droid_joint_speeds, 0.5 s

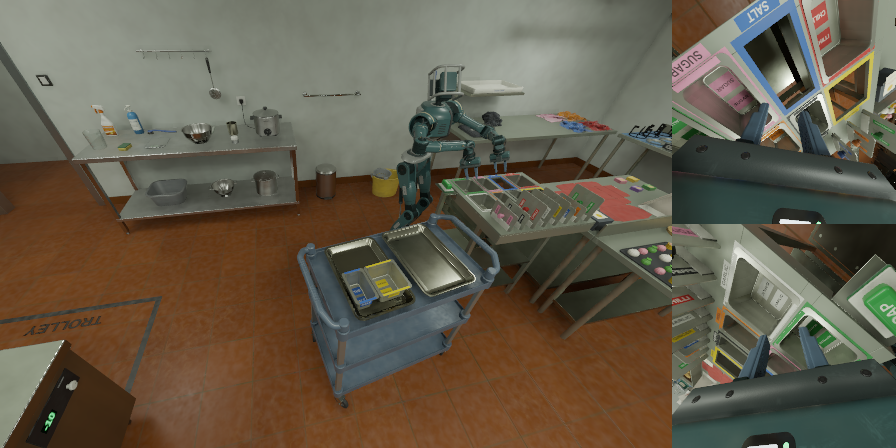R joints 88 65 -89 119 72 -71 -45, 475 -248 1047, 41 10 -91, -89 -20 -42, 42. L joints 72 13 -72 83 46 -95 -16, 569 36 1023, 41 9 -91, 89 19 42, 42. Torso joints 469. Base. Camera 844 -1935 1882, -51 57 -64, 73 68 3

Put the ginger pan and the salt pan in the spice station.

[0.00, 0.00, 0.00, 0.00, 0.00, 0.00, 0.00, 0.62, 0.00, -0.01, 0.00, -0.01, 0.00, -0.01, 0.02, 0.62, 0.000, -0.047, -0.049, -0.149]
